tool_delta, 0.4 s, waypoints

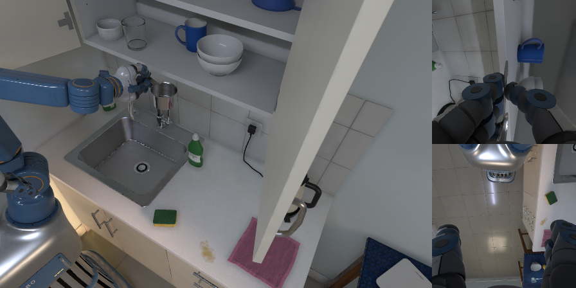R -424 518 273, 0 100 0, 61 0 80, 115, tips 0 -72 116, 15 70 117, -15 70 117. L -195 506 727, 51 28 81, 15 -96 24, 0, tips 0 11 115, 15 -7 119, -15 -8 120. Camera 1112, 4 74 67, 100 -5 0

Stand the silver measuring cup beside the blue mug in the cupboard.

R500500500 L560579497499529491500t500488492i499508496m499512493
